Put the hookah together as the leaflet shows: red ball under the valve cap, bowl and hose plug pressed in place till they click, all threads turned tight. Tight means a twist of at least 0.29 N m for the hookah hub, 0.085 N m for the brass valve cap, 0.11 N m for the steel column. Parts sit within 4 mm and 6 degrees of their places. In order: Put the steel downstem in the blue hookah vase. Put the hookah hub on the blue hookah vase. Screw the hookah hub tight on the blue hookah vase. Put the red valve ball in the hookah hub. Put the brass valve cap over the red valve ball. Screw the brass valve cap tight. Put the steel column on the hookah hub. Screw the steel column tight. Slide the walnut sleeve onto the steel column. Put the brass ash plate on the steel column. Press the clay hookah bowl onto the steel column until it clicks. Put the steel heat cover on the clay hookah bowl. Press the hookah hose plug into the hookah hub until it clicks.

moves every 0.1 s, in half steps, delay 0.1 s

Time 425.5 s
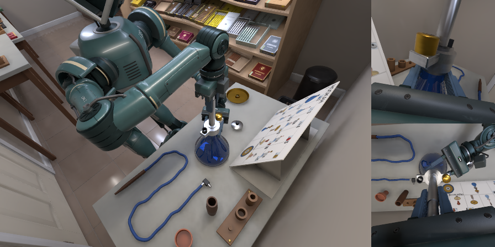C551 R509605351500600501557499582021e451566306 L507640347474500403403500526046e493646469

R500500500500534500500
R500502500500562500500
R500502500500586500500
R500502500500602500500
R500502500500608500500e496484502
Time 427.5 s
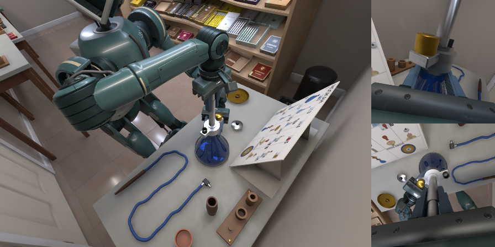C551 R509605351500600500412500452021e447551309 L507640347474500403403500526046e493646469

R500502500500608500500
R500502500502606500500
R500502500502598500500
R500502500500572500500
R500502500500546500500
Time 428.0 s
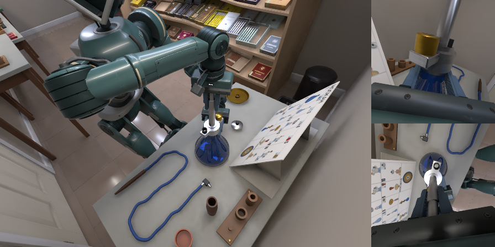C551 R509605352500600501410500543021e446546312 L507640347474500403403500526046e493646469

R500502500502524500500
R500502500500508500515
hold
hold
hold
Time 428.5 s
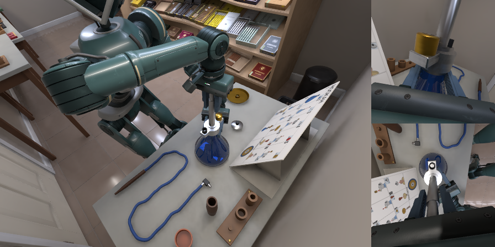C551 R509606352500600500417500556036e446546312 L507640347474500403403500526046e493646469

R502498500502496500500
R502498500502484500500
R500500500500468500500
R500500498500440500500
R500500498500414500500
